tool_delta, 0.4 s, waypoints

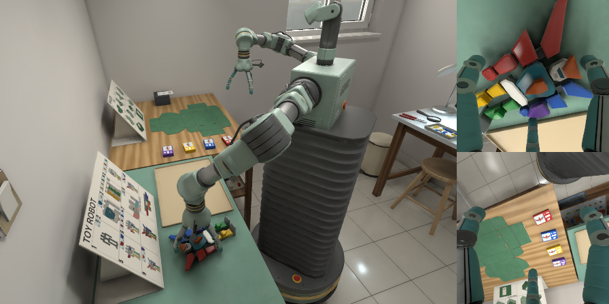R 73 438 1330, 0 100 0, -55 0 -83, 142, tips 0 -82 147, 71 41 147, -71 41 147. L -109 718 583, 0 100 0, -86 0 -51, 142, tips 0 82 146, 71 -41 147, -71 -41 146. Base. Camera 748, -1 54 84, 100 1 0

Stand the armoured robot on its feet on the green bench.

R500500500 L500500507500500500500i500500500m500500500 B500500500
